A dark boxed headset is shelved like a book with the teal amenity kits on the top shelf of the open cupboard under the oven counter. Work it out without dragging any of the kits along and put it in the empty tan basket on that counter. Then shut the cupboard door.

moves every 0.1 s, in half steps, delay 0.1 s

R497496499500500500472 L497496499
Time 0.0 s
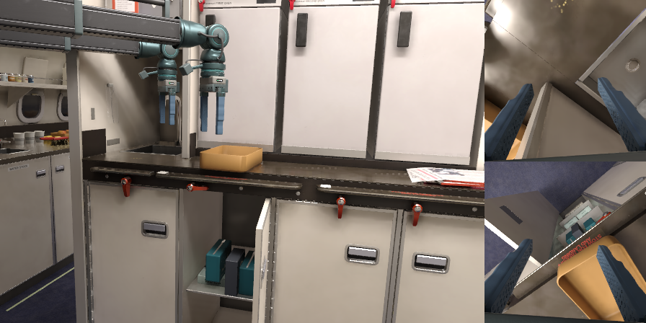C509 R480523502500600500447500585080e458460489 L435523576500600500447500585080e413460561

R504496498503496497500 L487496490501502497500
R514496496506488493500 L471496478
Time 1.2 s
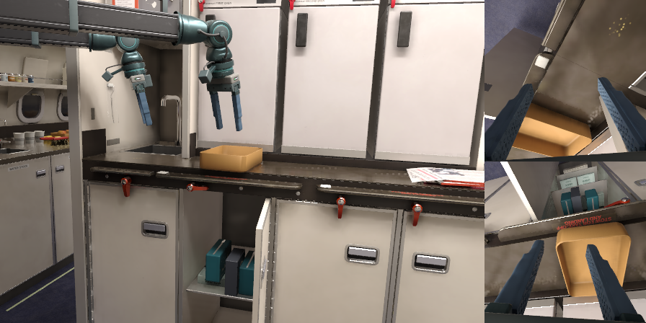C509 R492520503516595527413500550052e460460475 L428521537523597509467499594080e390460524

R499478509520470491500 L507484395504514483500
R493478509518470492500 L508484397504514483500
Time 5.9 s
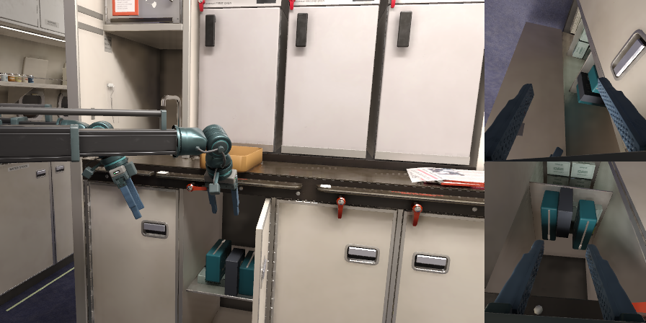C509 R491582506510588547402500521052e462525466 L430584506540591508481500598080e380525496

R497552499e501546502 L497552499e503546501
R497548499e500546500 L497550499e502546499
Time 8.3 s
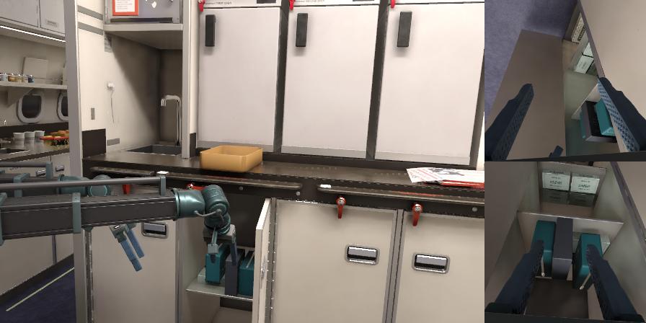C509 R491619506510587549402500521052e462563465 L430622506541591508481500598080e379563496

R497556499e503546507 L500556500e510546502
R497552499e502546504 L499554498e507546501
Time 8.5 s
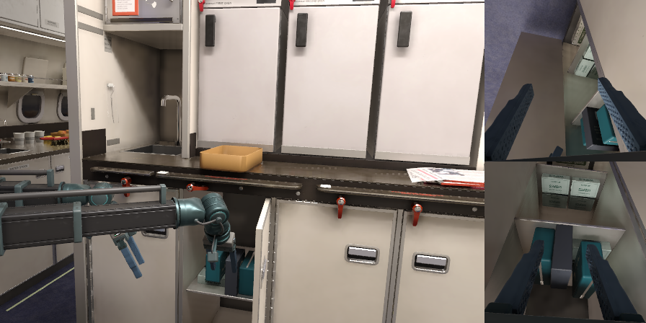C509 R491625506510587548402500521052e462569466 L430627506541591508481500598080e380569496

R499542498e498546496 L497544499e497546499
R500524500e499534494 L497526499e491534499
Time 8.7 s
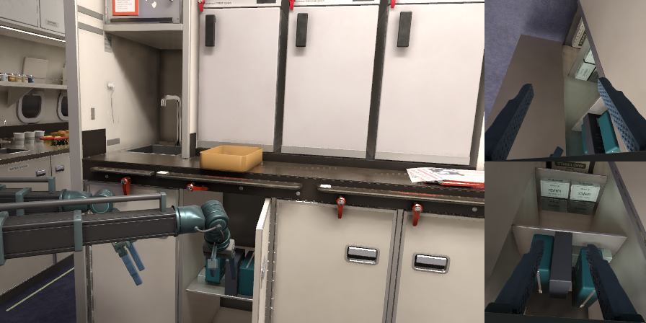C509 R491630506510587548402500521052e462574466 L430632506540591508481500598080e380574496

L498508501
hold
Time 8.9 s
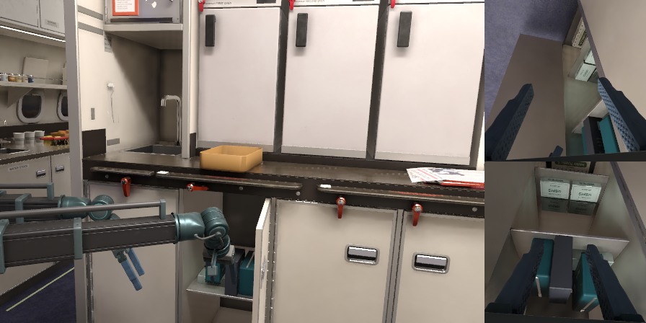C509 R491633506510587549402500521052e462578465 L430635506542591508481500598080e379578496

R497494499
hold
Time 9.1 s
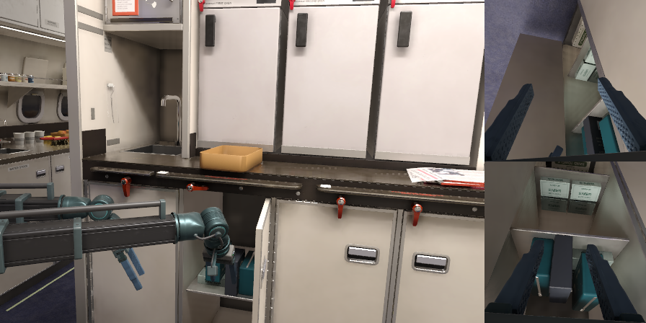C509 R491632506510587549402500521052e462578465 L430635506542591508481500598080e379578496

hold
R503496516
R507496541500502500500
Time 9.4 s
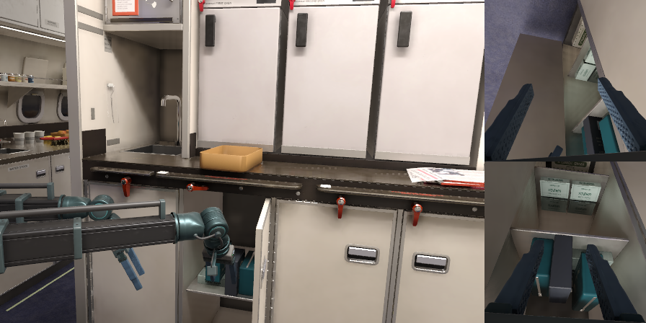C509 R491632506510587549402500521052e462578465 L430635506541591508481500598080e379578496

R512498564
R515496581500502500500
